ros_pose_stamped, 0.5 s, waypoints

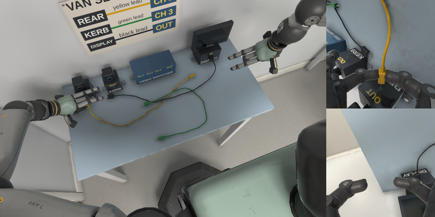R 488 -335 152, 25 -6 -97, 22 98 0, 41, tips 0 -30 128, 23 100 131, 0 28 131, -23 102 130. L 608 376 44, 24 -65 -72, -1 74 -67, 6, tips 0 15 128, 23 -77 145, 0 -9 130, -23 -84 143. Base. Camera 138 181 824, 39 -12 -91, -35 -94 -3
right_pose: {position: {x: 0.4883, y: -0.3347, z: 0.1518}, orientation: {x: 0.111, y: 0.985, z: -0.014, w: 0.130}}
right_gripper: {position: 0.0406}
right_thumb: {thumb_x: 0.0000, thumb_y: -0.0303, thumb_z: 0.1285}
right_index: {index_x: 0.0230, index_y: 0.1003, index_z: 0.1313}
right_middle: {middle_x: 0.0000, middle_y: 0.0280, middle_z: 0.1306}
right_ring: {ring_x: -0.0230, ring_y: 0.1023, ring_z: 0.1296}
left_pose: {position: {x: 0.6078, y: 0.3764, z: 0.0436}, orientation: {x: -0.048, y: 0.926, z: -0.357, w: 0.113}}
left_gripper: {position: 0.0064}
left_thumb: {thumb_x: 0.0000, thumb_y: 0.0153, thumb_z: 0.1281}
left_index: {index_x: 0.0230, index_y: -0.0771, index_z: 0.1450}
left_middle: {middle_x: 0.0000, middle_y: -0.0088, middle_z: 0.1305}
left_ring: {ring_x: -0.0230, ring_y: -0.0838, ring_z: 0.1432}
base: {forward: 0.0000, left: 0.0000, turn_left: 0.000}

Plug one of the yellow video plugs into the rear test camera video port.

right_pose: {position: {x: 0.4878, y: -0.3346, z: 0.1522}, orientation: {x: 0.111, y: 0.985, z: -0.013, w: 0.130}}
right_thumb: {thumb_x: 0.0000, thumb_y: -0.0302, thumb_z: 0.1285}
right_index: {index_x: 0.0230, index_y: 0.1034, index_z: 0.1291}
right_middle: {middle_x: 0.0000, middle_y: 0.0276, middle_z: 0.1305}
right_ring: {ring_x: -0.0230, ring_y: 0.1017, ring_z: 0.1302}
left_pose: {position: {x: 0.6121, y: 0.3768, z: 0.0439}, orientation: {x: -0.049, y: 0.926, z: -0.356, w: 0.115}}
left_gripper: {position: 0.0000}
left_thumb: {thumb_x: 0.0000, thumb_y: 0.0081, thumb_z: 0.1240}
left_index: {index_x: 0.0230, index_y: -0.0773, index_z: 0.1449}
left_middle: {middle_x: 0.0000, middle_y: 0.0040, middle_z: 0.1225}
left_ring: {ring_x: -0.0230, ring_y: -0.0882, ring_z: 0.1403}
base: {forward: -0.0001, left: -0.0001, turn_left: 0.000}
